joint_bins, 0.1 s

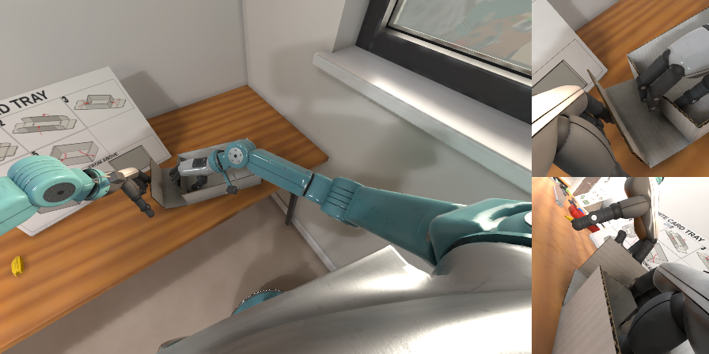R joints 45 9 -47 76 66 -42 -40, 540 80 22, 16 40 -90, 34 84 43, 27, tips 15 32 122, 21 74 125, 5 74 125. L joints 76 52 -83 106 62 -56 62, 508 172 58, -24 -29 -93, -97 8 23, 68, tips 15 10 124, 14 -103 125, 6 -43 75. Torso joints 263. Base. Camera 152 -26 526, 53 -21 -82, -37 -93 0

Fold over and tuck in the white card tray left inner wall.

128 128 128 128 128 128 128 107 128 128 128 128 128 128 128 128 128 128 128 128 130 125 127 131 179 128 128 128 128 128 128 128 128 128 128 128 128 128
